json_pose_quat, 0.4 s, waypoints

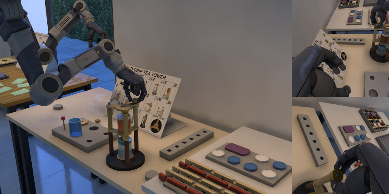R 530 -231 265, 0 1 -100, 89 -46 -1, 20, tips 16 29 124, 24 64 125, 6 63 125, -10 43 56, -22 42 51. L 463 159 396, -24 -35 -91, -82 58 0, 32, tips 15 -24 124, 24 -70 125, 6 -70 125, -10 -40 66, -21 -39 60. Base. Camera 130 -1524 772, 31 89 -35, 94 -33 -2
{"right": {"position": [0.530, -0.231, 0.265], "rotation": [0.005, -0.855, -0.519, -0.003], "gripper": 0.020, "thumb": [0.016, 0.029, 0.124], "index": [0.024, 0.064, 0.125], "middle": [0.006, 0.063, 0.125], "ring": [-0.010, 0.043, 0.056], "little": [-0.022, 0.042, 0.051]}, "left": {"position": [0.463, 0.159, 0.396], "rotation": [0.193, 0.449, -0.867, 0.101], "gripper": 0.032, "thumb": [0.015, -0.024, 0.124], "index": [0.024, -0.070, 0.125], "middle": [0.006, -0.070, 0.125], "ring": [-0.010, -0.040, 0.066], "little": [-0.021, -0.039, 0.060]}, "base": [0.000, 0.000, 0.000]}

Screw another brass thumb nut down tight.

{"right": {"position": [0.531, -0.233, 0.266], "rotation": [0.002, -0.992, -0.128, -0.003], "gripper": 0.005, "thumb": [0.016, 0.041, 0.121], "index": [0.023, 0.058, 0.123], "middle": [0.005, 0.059, 0.123], "little": [-0.022, 0.041, 0.051]}, "left": {"index": [0.024, -0.071, 0.125], "ring": [-0.010, -0.040, 0.065]}}
